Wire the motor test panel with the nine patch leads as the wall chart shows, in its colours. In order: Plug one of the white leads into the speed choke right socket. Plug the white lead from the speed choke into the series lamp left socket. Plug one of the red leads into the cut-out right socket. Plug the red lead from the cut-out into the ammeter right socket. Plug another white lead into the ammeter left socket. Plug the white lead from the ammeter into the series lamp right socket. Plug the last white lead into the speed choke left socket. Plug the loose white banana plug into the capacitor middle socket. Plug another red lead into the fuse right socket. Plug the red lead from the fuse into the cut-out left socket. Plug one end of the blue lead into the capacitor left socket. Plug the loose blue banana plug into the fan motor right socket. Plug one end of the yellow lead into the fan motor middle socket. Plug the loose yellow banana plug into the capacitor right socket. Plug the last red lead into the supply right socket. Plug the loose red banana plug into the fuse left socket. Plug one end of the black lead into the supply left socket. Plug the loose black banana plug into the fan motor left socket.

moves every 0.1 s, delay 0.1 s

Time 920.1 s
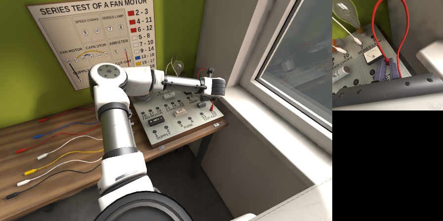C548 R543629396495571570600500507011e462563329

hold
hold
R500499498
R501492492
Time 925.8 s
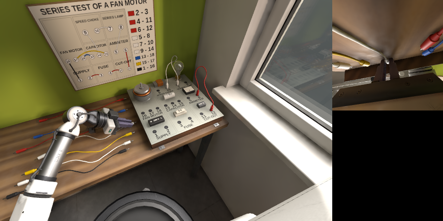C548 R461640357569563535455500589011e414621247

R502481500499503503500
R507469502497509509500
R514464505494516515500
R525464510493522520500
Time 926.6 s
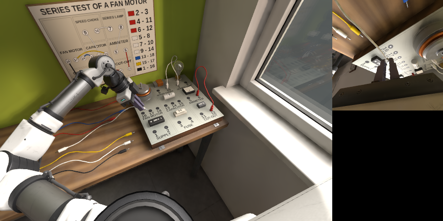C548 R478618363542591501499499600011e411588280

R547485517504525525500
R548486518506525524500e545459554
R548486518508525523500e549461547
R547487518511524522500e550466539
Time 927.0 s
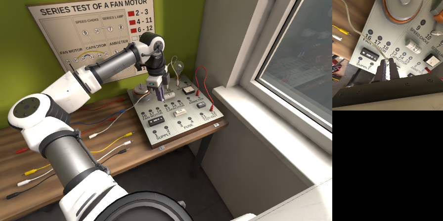C548 R499612370507600498536500593011e427569306

R548487518513525521500e552469533
R548490519514525520500
R546496522516525519500
R540508526518525517500
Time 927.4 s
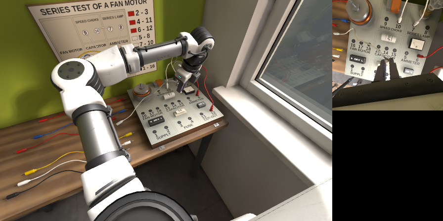C548 R520607378479596520568500573011e450555321

R533518528519524515500e530496512
R519528525518521511500e515503507
R505531520514518508500e501508503
R497528514508511504500e494511501
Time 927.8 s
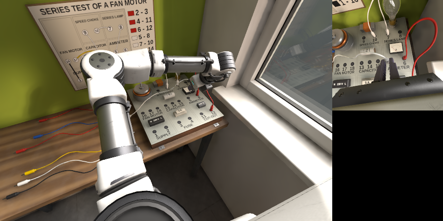C548 R532616388472580553588500547011e463554327

R496521509e496510501
R497511504
R499503501
hold
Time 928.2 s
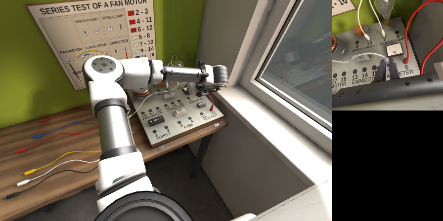C548 R531623392474577558591500541011e462557327

hold
R500505498
R501510497
R501510498
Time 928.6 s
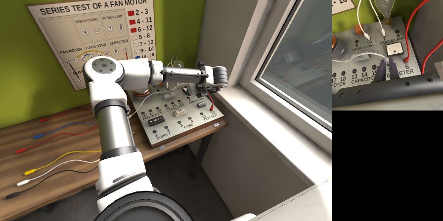C548 R531624391474577558591500541011e462557328

R501507499
R500506500
R500506500
R500504500
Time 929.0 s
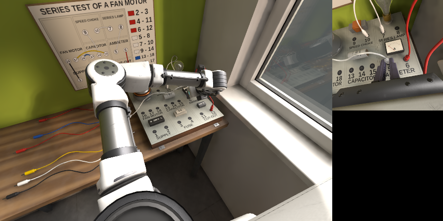C548 R531627391474577558591500541011e462560328

hold
R500503500499500499500
hold
R500504500
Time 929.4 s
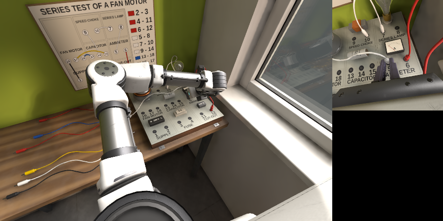C548 R531627391474577558591499541011e462560329

R500508500
R500512500
R500515500
R500517500e502505502
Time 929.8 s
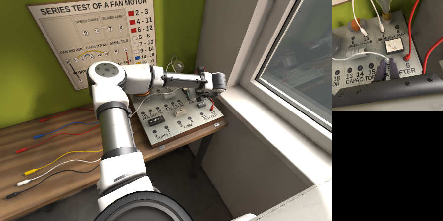C548 R531629391474577559591499542011e462562329

hold
hold
R500505500
R500500500
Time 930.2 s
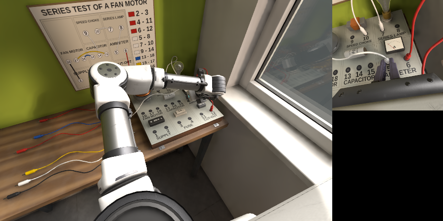C548 R531631391474576559591499542011e463562329

R500499500
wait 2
R500498500
R500498500500500500513
hold
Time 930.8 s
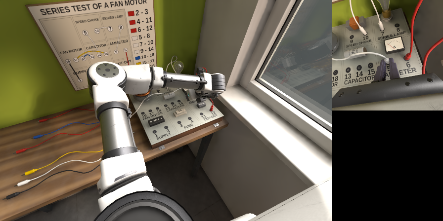C548 R531630391475578557591499541011e462561329

hold
hold
hold
hold
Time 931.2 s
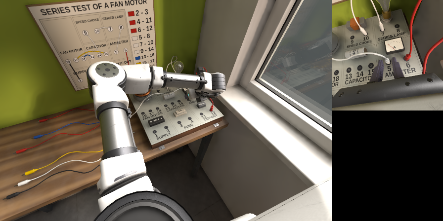C548 R531630391475578558591499541024e462561329

R501497497
R504489491
R507475486e502485497
R508462485e500477494
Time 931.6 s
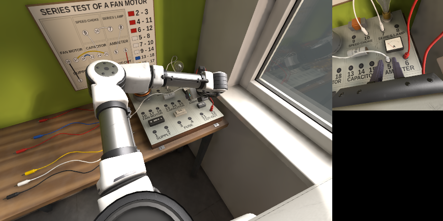C548 R533624387475578558591499541024e462558328

R506451484496506499500e491475489
R504445482489517497500e477476482
R494447480484524496500e464482476
R480454477483527496500e455492471
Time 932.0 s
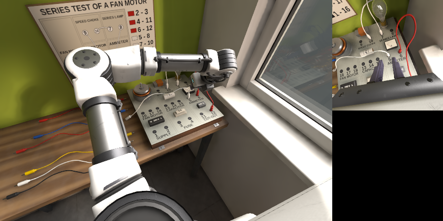C548 R534605381486584553597500526024e458550324

R464472478482527497500e451505470
R449495482481528500500e451517470
R441513486481528502500
R440523489482528503500
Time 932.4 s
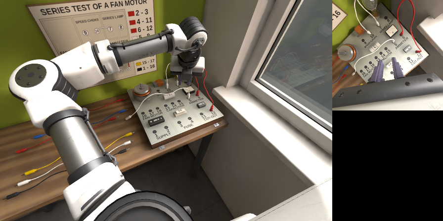C548 R517596372505595531599500486024e438551311

R442526490482528505500
R442528490483528508500e484518488
R442529490484528510500e489510490
R442529490485528511500e491507491
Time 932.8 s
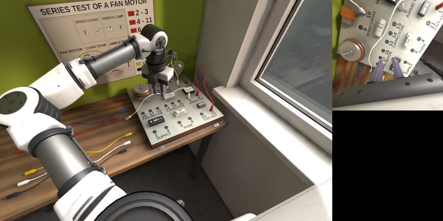C548 R492608368503600504585500447024e426562304

R448529491486526511500e495501494
R457528493489522510500e498489494
R469524495494515508500e498492495
R482520497498507504500e497502497
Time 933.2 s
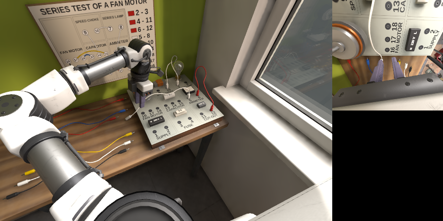C548 R471620365487598488561499421024e424562300

R493515499e498506499
hold
R500501500
hold
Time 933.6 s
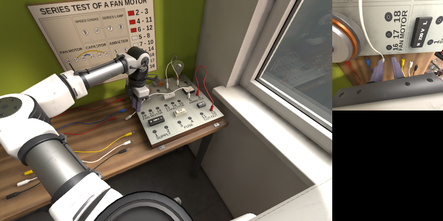C548 R468624365484598488558499419024e423563299

hold
R494502500499505502500
R487504500498511504500
R479507499497517505500
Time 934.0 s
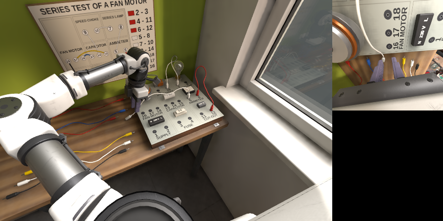C548 R466625365482598488554500416024e422563299

R476510499497520505500
R482513499498517505500
R489516500499511504500e499501499
R496525500498505507500e506502509
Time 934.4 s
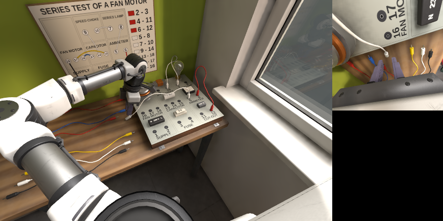C548 R458631364471595491530500405024e421564297

R499531500497501510500
R500527500498500508500
R500516500
R500507500
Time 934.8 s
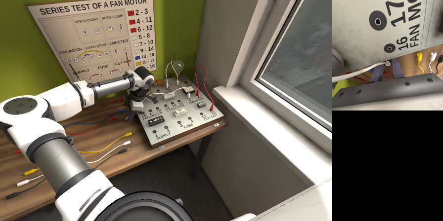C548 R457641364461591488529500404024e424566302

hold
hold
R500501500500500500476
hold
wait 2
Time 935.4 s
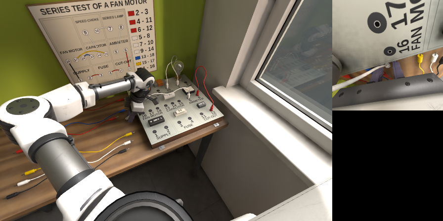C548 R457642364461591488529500404024e424567302

hold
hold
hold
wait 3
R501491502500499499500
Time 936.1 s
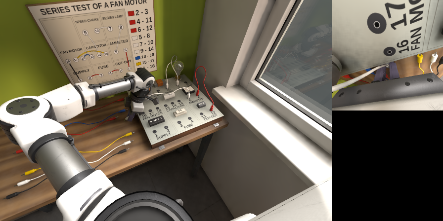C548 R457642364461591488529500404011e424567302

R504480504500497498500
R513472510502489495500
R524470517505479491500e509496510
R535472525507472488500e513497514
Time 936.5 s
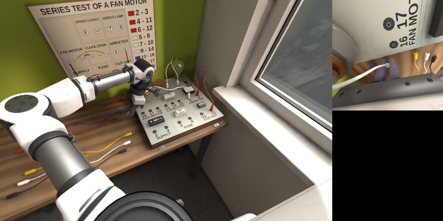C548 R461633367468594486540500408011e425565303

R542476530509469487500e516501518
R545479533511468487500e515503516
R545482533512468488500e515502515
R546483533514468490500e515499514
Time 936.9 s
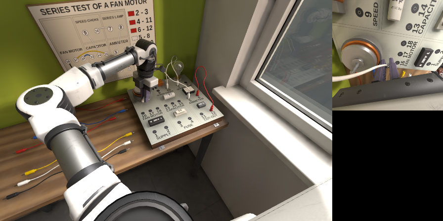C548 R479623379492599488577499436011e432565310

R549480540519469492500e516494513
R547482536517468495500e519493514
R546483534517468496500e523491516
R546483534517468498500e528488517
